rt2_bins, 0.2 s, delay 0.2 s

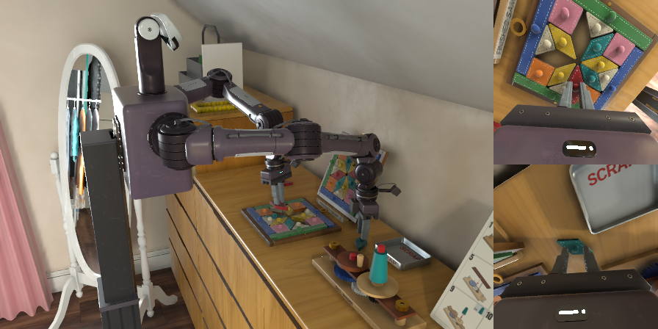R 632 -228 1074, 0 0 -100, -31 -95 0, 28. L 471 45 1098, 6 -12 -99, -91 -41 0, 13. Base. Camera -130 -1228 1759, 33 88 -35, 93 -36 -2

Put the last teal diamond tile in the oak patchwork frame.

0 128 128 128 128 128 128 189 128 128 125 128 128 128 255 128 128 128
